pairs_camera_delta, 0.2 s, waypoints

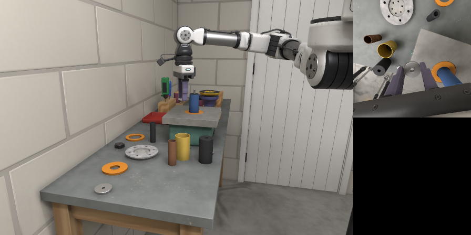R 24 -81 931, -1 96 26, -28 -25 93, 34. Base. Camera 377, 0 -97 -26

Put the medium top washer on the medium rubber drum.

position x=+22 y=-30 z=+40 grip=-10 | base forward=+0 left=+0 turn_left=+0.0
